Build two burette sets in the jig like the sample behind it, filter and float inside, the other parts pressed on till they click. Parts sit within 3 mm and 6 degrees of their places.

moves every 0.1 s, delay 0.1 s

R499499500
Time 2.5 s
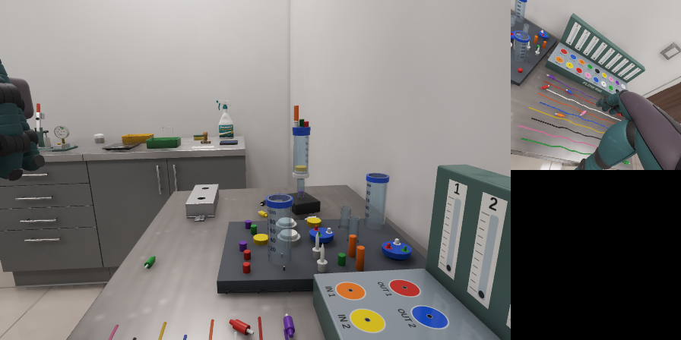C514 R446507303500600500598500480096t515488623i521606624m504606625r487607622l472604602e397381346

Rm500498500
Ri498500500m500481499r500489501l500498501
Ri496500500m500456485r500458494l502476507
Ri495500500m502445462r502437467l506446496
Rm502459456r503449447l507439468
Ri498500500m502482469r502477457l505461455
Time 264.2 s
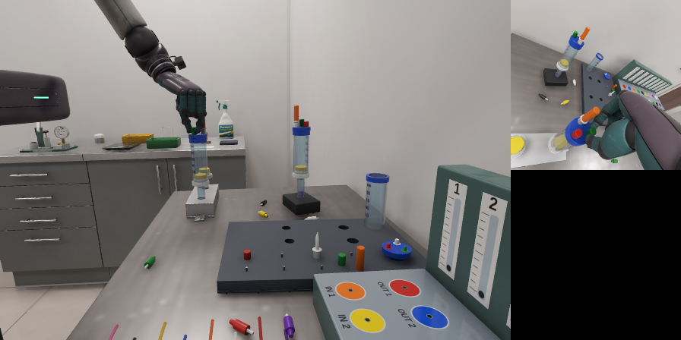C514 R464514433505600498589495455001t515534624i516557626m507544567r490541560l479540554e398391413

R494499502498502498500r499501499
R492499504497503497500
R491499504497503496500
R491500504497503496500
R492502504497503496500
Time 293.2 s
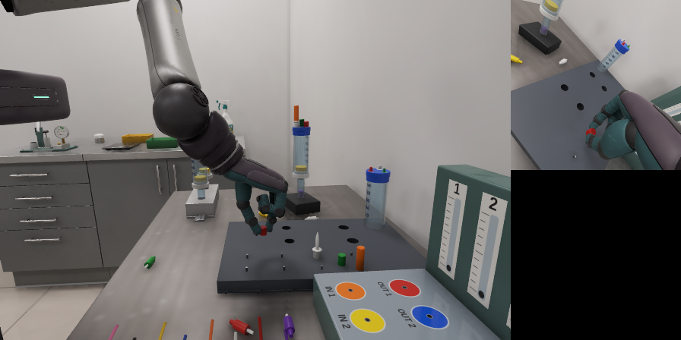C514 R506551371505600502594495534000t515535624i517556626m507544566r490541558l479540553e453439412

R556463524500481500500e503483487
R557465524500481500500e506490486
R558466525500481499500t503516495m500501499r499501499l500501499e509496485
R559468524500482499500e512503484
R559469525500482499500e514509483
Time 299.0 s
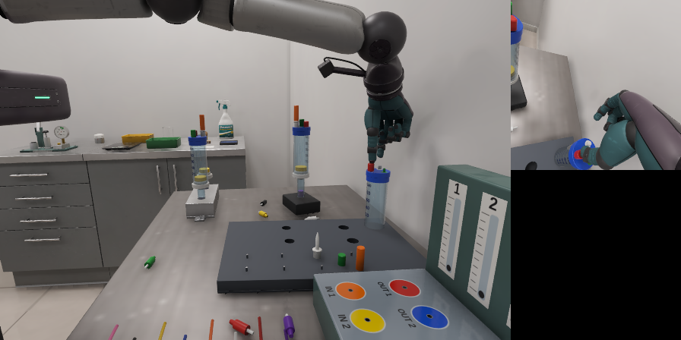C514 R565528402498600501560501580029t515516625i515577625m506544574r490540566l479539559e468453390

hold
Rt499500500
hold
R498502499
R498505499
R498509499
R498512499
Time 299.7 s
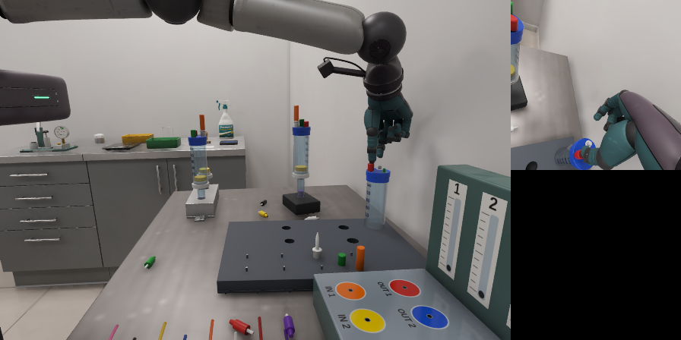C514 R565528403498600500560501580030t515516624i515577625m506544574r490540566l479539559e468453390

R498513499
hold
R499510498
R499506498t501501500
R498503497502500499500
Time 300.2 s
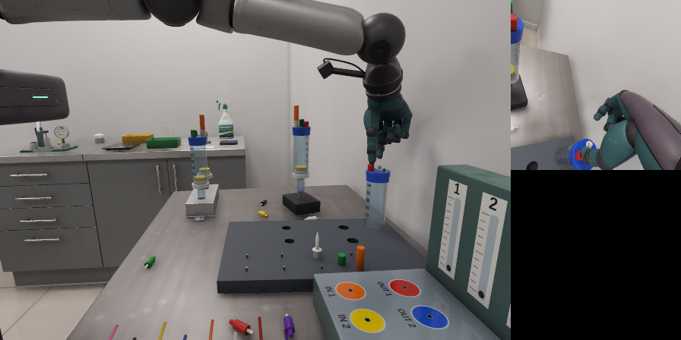C514 R565529403497600499560502580030t514515624i515577625m506544574r490540566l479539559e468454389

R498501497
R498499498t501502501
hold
hold
hold
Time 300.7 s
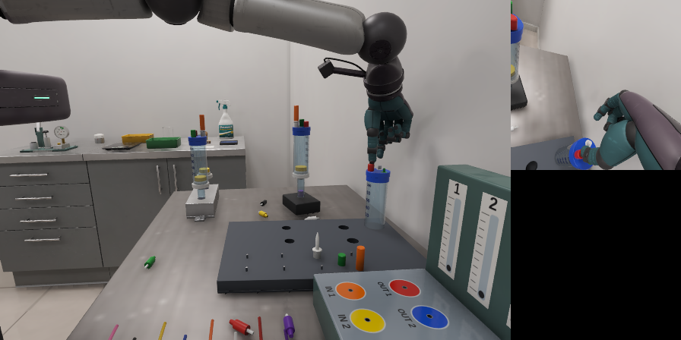C514 R565528402498600501560501580029t515516625i515577625m506544574r490540566l479539559e468453390

R498499499
hold
R498497500
R498495500
R498490498t500499499
R496485495500501500500t500507499i500494500
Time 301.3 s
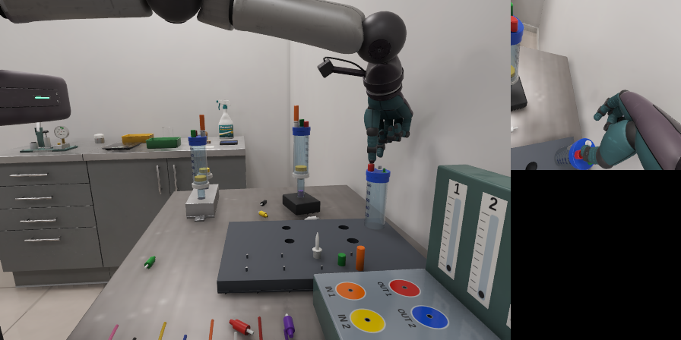C514 R565528402498600501560500580028t515517625i515577625m506544574r490540566l479539559e468452390

R491484485500504499500t500511500i500488500
R486487475500508499500t500502500i500498500
R479496462500512499500t500506499i501494499m500500499r500500499l500500499
R474505453500515499500t499500500i500499500m499500500r500500501l500500501
R470513447500517499500t500507499i500492499m500500499r500500499l500500499
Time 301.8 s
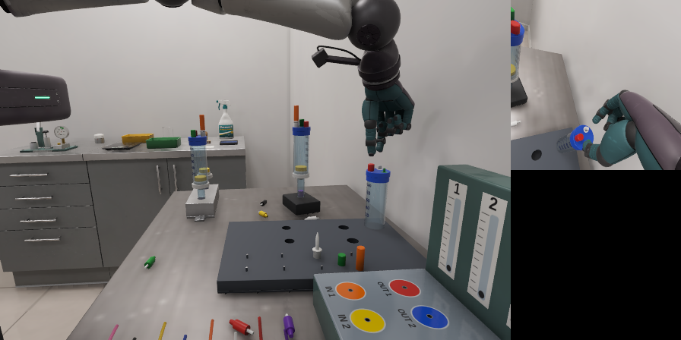C514 R561524394499600501567499574016t515525624i516569625m506544574r490540565l479539559e465445393

R469520445500518499500t500502500i499498500m500500501r500500501l500500501e495488506
R469525446500518498500t500503499i500497499m501500500l501500500e498495503
R470529447500518498500t501508498i501492498m500500498r500500498l500500498
R471533449500518498500t500500501i500499500m499500500r500501500l501500500
R473536451500518499500t500504499i500496499m500500499r500500499l500500499
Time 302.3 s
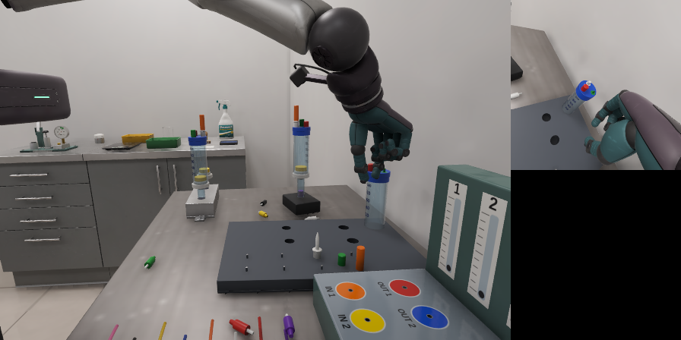C514 R550533373502600502583497556005t516532623i516561624m506544573r490540565l479539558e463440396

R475539456500518499500t499495501i499505501m500500502r500500501l500500501
R479541463500516499500t499497501i499503501r500500501e507521494
R484540473500514499500
R489537481500511499500
R493530490
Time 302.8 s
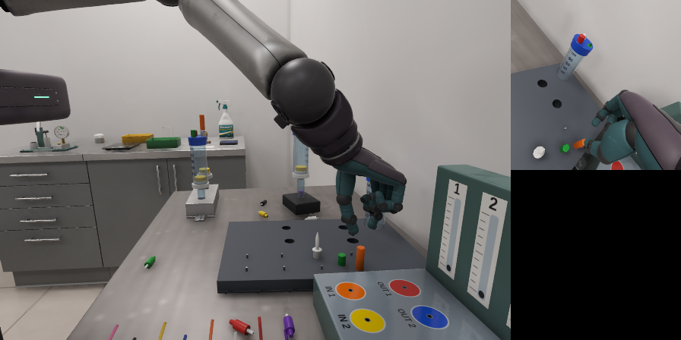C514 R542549357504600502593496535011t515528624i515565625m506543574r490540566l479539559e465445393

R496523495
R498514498
hold
hold
hold
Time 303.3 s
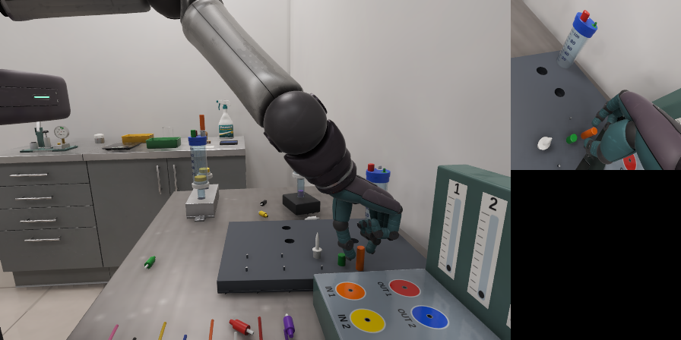C514 R541557355504600502595495532011t515528625i515565625m506543574r490540566l479539559e467450392

hold
Rt500504500i500498500
Rt501509498i501494499m500500498r500500499l500500499
Rt500506500i500496500m499500500r500499500l501500500
Rt500504500i500497500m500500501r500500501
Ri500498501m500500501r500500501l500500501
Rt500503500i500496500
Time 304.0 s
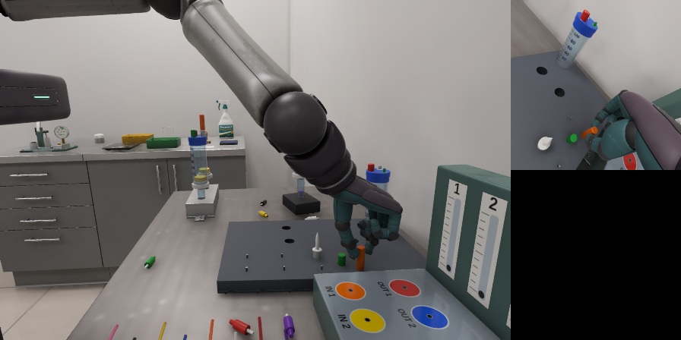C514 R541557355505600502595495532002t515535624i515561625m506543574r490540566l479539559e467451392

Rt500504500i501496500
Rt500501500i500498500
Rt500506498i501493498m500500499r500500499l501500499
Rt501512495i502487495m500500497r500500497l501500497
Rt502515494i503485494
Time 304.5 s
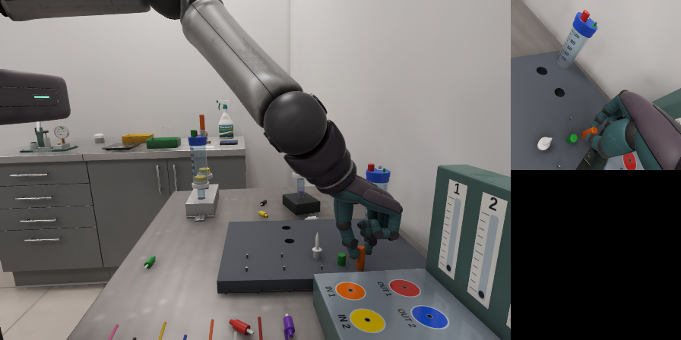C514 R541557355505600502595495532000t515536625i516559626m506543574r490540566l479539560e467450392

Rm500500497r500500497l501500497
R498496499t502516495i502486495m500500497r500500497l501500497
R498491500t502515495m500500497r500500497
R494483503m500500497r500500497l500500498
R488476508i503485494m500500497r500500497l500500498
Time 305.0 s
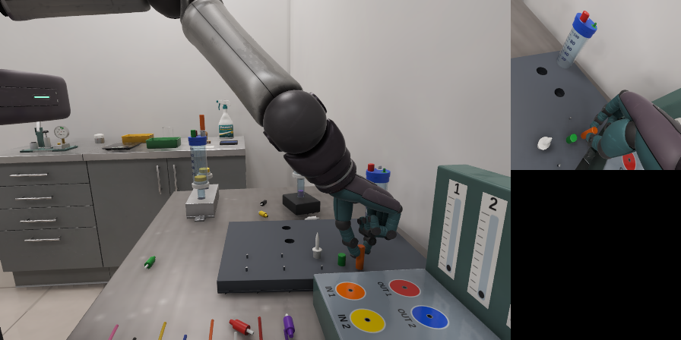C514 R541556355505600502595495532000t515537624i516558625m506544569r490540561l480539555e467450392

R480472513
R473471518m500500497r500501498l500501498e483473525
R470475519
R471480519m500500497r499501498
R476487515
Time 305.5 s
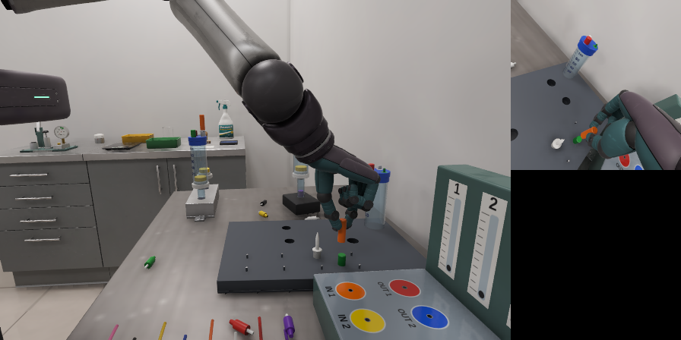C514 R533546361505600502595495532000t515537624i517557625m506544565r491540558l479540552e461440399

R481493511m500501498r499501499l500501499
R487498507
R492500504
Rr500502499
R498499500
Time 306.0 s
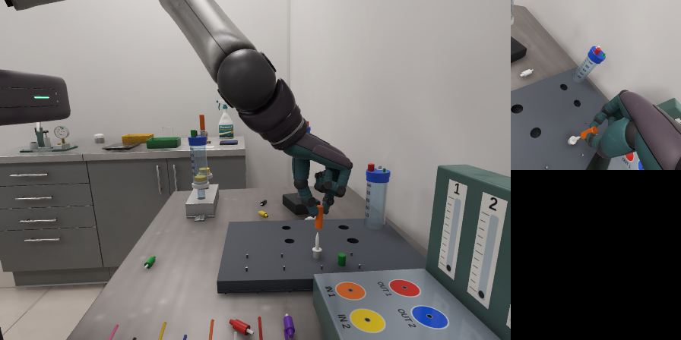C514 R526543365505600502595495532000t515537624i517557625m506545563r490541557l478541551e457435404

hold
hold
R499502499
R499504499
R499507499500501499500
R498507499t503515495
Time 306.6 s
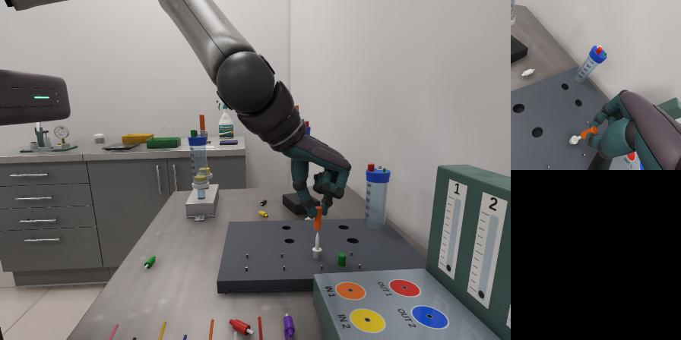C514 R526544365505600502595495532000t515537624i517557625m506545563r490543556l478541551e457436404

R498509499
R498510499500500499500
R499512499
R499514499e504515500
R499515499e503516502
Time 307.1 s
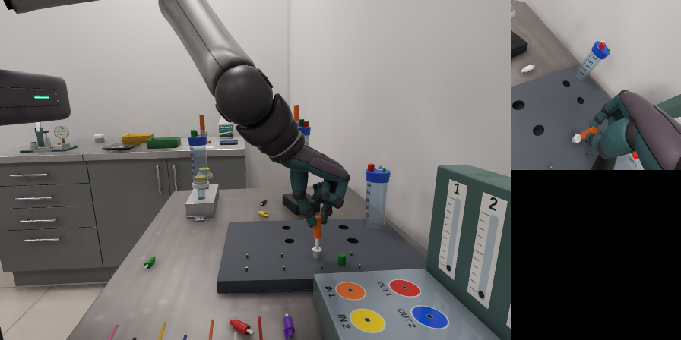C514 R526548365506600501595494531000t516537624i517557625m506545563r490543556l478541551e458439404

R498514500e503514501
R499509500
hold
hold
hold
